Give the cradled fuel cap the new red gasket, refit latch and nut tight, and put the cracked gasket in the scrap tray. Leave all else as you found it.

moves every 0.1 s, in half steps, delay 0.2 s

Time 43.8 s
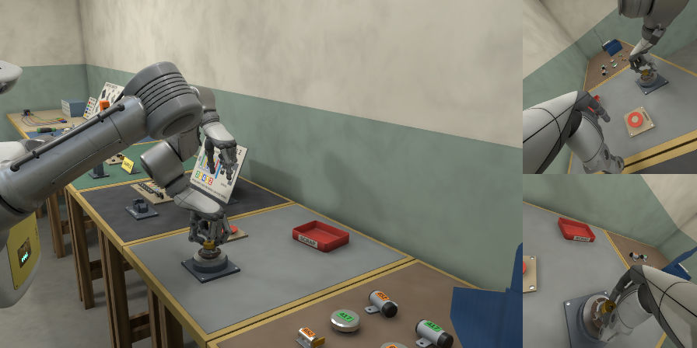C517 R462620509499600499600501493010t517532622i518570623m507547569r489545562e454523437 L464596581501600499433502574044t512491634i516407635m507453580r490457571e369572626

R498498496502388500500t501511497e518522391
R498498496502394500500t501511497e510520407
R498498496502406502500t501511497e508522428
R500498498504418502500t501510497
R502498500504432502500t500507498i501492498e529576439
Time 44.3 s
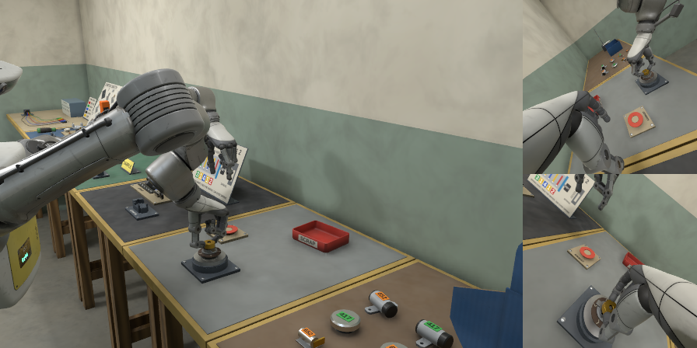C517 R462620508500600498561501579010t517533622i518571623m507548568r489547560e457526413 L464596581501600499433502574044t512491634i516407635m507453580r490457571e369573626

R502498498504456500500t500502499i500498499
R502498498504486500500t500500499i500501500
R500498500502528502500t500499500
R498500498500558502500i500501500e483448544
R498498498500576500500t500499500i500501500
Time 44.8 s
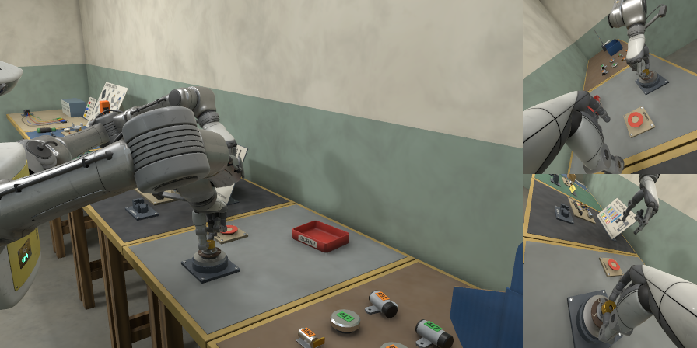C517 R462620508500600500527500596013t517531622i518572623m507548568r489547560e460533406 L464596581501600499433502574044t512491634i516407635m507453580r490457571e369573626

R500498498500590500500t500497500i500503500
R502498498500604500500i500503500
R500498500498614498500
R498496500498618498500t500498500i499500500m500499505r500498504e480486623
R498498500498618498500m500499506r500497507
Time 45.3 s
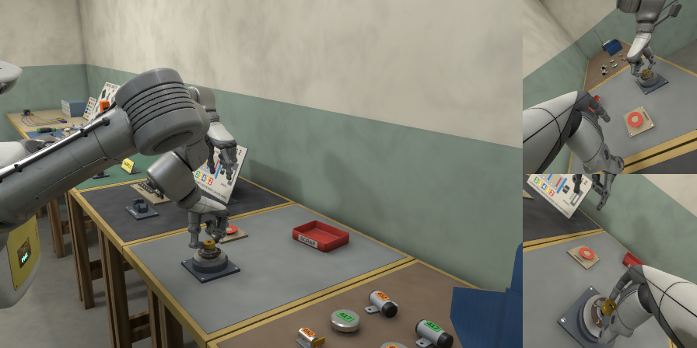C517 R463620508498600501586501551017t516528622i518575623m507548568r489547560e456523425 L464596581501600499433502574044t512491634i516407635m507453580r490457571e369572626

R498498498498618500500m500500506r500497507
R496500498496618500500m500500507r500499506e483524599
R496500498496618500500t500501500i500499500m500500506r500500505
R496498498498618500500t501504500i501496500
R496498498498614500500i501495500
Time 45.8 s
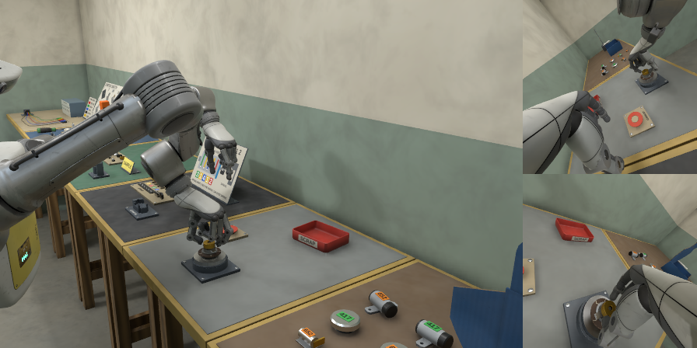C517 R462620509500600501587501451018t516526622i517575623m507547577r489543569e452526450 L464597581501600499433501574044t512491634i516407635m507453580r490457571e369573626

R496500498498582502500t501504500
R496500498500542502500t500500501i499500500
Rt500504499i500496498m500500499r500500499
R498498498500494500500t500508498i501491497m500500496r500500497
R498500498500454500500t501511497i502489496
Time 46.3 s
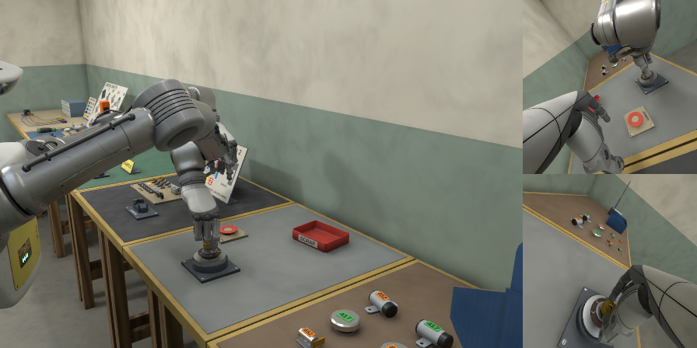C517 R462620509500600500535500407014t516530622i518572624m507547580r489544572e452533456 L464596581501600499433502574044t512491634i516407635m507453580r490457571e369572626

R498498498500414500500t501510497m500500497r500500497e494466477
R498498498500392500500t501511497i502489496m500500497r500500497
R498498498500386500500t501511497m500500497r500500497
R498498498502386500500t501511497m500500497r500500497
R500498498502386500500t500510497m500500497r500501497e514480413
